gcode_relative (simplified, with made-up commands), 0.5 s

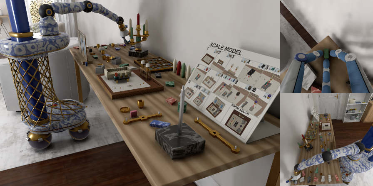R 790 -181 785, 51 8 -86, -14 -97 -17, 23, tips 0 -19 146, 17 10 147, -17 10 147. Base. Camera -987 -1644 1231, 74 54 -40, 59 -81 0

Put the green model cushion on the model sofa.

G91 G1 X0.7 Y0.6 Z-1.1 A0.0 B0.0 C0.0 S0.0
M100 (thumb) 0.0 4.8 -0.9
M100 (index) -5.2 -3.7 -1.7
M100 (middle) 5.3 -2.8 -1.8
